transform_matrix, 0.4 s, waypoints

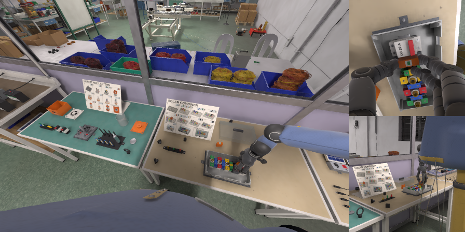R 487 -353 84, -2 2 -100, -97 26 3, 31, tips 0 -28 176, 15 32 178, -15 20 176. Base. Camera 130 10 906, 62 16 -77, 24 -97 -1
matrix: -0.260 -0.965 -0.024 0.487 -0.965 0.260 0.020 -0.353 -0.013 0.028 -1.000 0.084; gripper: 0.031; thumb: 0.000 -0.028 0.176; index: 0.015 0.032 0.178; middle: -0.015 0.020 0.176
base: 0.000 0.000 0.000

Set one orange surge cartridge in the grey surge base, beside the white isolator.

matrix: -0.261 -0.965 -0.028 0.487 -0.965 0.261 0.018 -0.353 -0.010 0.032 -0.999 0.083; gripper: 0.040; thumb: 0.000 -0.033 0.176; index: 0.015 0.037 0.178; middle: -0.015 0.025 0.176
